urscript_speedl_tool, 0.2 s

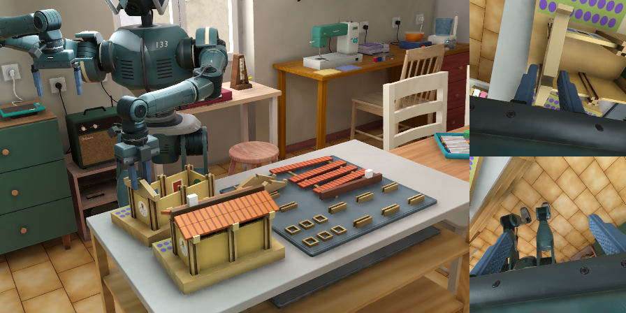R -548 362 1464, 0 100 0, -100 0 2, 110. L -276 560 1206, 0 100 0, 74 0 67, 29. Base. Camera 718, -1 38 93, 100 4 0

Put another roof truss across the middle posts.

speedl(in_tool([0.000, 0.000, 0.000, 0.00, 0.00, 0.00]), a=5) # right
rq_move(0) # right
speedl(in_tool([-0.011, 0.041, -0.191, 0.01, 0.00, -0.18]), a=5) # left
rq_move(187) # left
set_base([0.000, 0.000, 0.00])
